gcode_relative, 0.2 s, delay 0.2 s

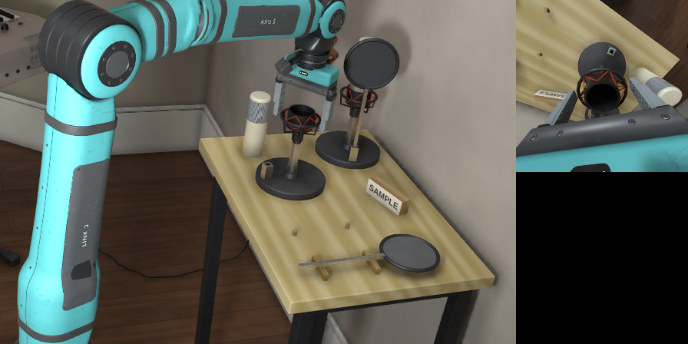R 545 358 155, 0 0 -100, -76 65 0, 95. Camera 50 -1130 944, 23 83 -51, 97 -20 12

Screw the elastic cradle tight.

G91 G1 X0.0 Y0.0 Z0.0 A0.0 B0.0 C19.4 S95.3
